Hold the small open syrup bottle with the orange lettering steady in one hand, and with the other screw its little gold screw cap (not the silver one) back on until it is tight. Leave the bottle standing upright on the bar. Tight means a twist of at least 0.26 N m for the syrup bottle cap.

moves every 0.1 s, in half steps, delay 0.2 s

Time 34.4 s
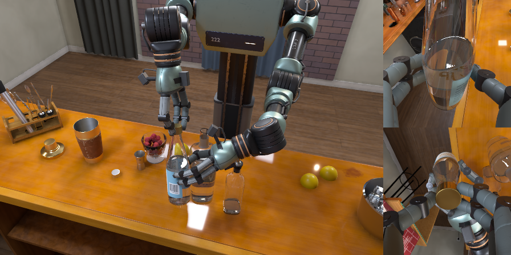C537 R490609394510595472539523589022t500480644i512520646m488518646e487584485 L494638386410541489501529596051t500535645i512466646m488467646e575621468

R501496507500518496500
R501496507504538488500
R499498506506562480500
R498498508507580477500
R498498508509592473500
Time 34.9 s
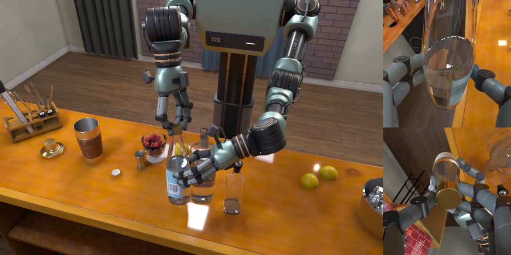C537 R490609394510595472558518580022t500480644i512520646m488519646e487584485 L494638386410541489501529596051t500535645i512466646m488467646e575621468

R498496508511602470500
R498498508512606468500
R500498509510608467500
R499498511509608469500
R499498511511606470500
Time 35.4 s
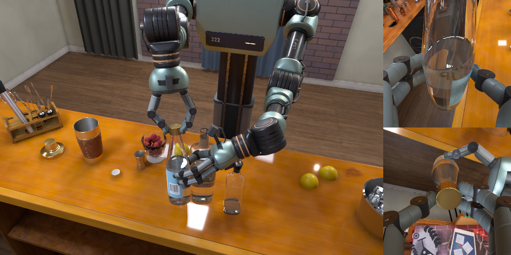C537 R489609394510595472600491503022t500480644i512520646m488519646e487584485 L494639386410541489501529596051t500535645i512466646m488467646e575621468

R500498509512608468500
R500498509510606467500
R502498510510606467500
R502498510512606468500
R502498510512606468500
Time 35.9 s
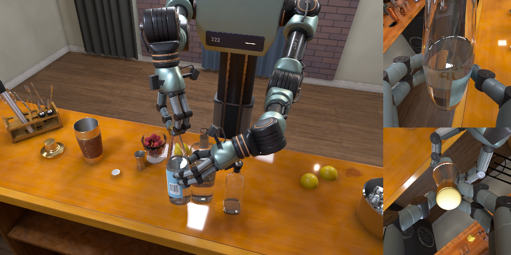C537 R489609394510595471549470418022t500480644i512520646m488519646e487586485 L494639386410541489501529596051t500535645i512466646m488467646e575621468

R502498510512606468500
R503498511512608468500
R504498509511608470500
R504498509511606470500
R503498508510606467500
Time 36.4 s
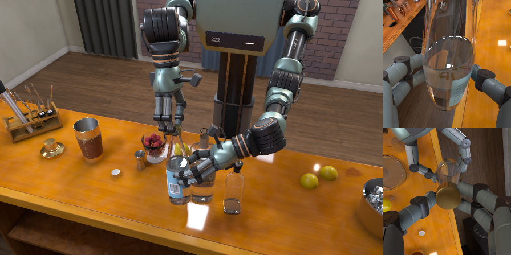C537 R490610395510595472450480416022t500480645i512520646m488518646e487587485 L494639386410541489501529596051t500535645i512466646m488467646e575621468

R504496506510606467500
R504496506510606467500
R504496506510594471500
R504496506508584475500
R504496506506564480500
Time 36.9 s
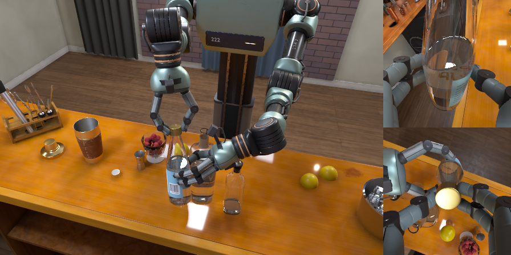C537 R490610395510595471400509496022t500480645i512520646m488518646e487588485 L494639386410541489501529596051t500535645i512466646m488467646e575621468

R501498507504548484500 L502494505500498500500
R501498507503530490500
hold
hold
hold
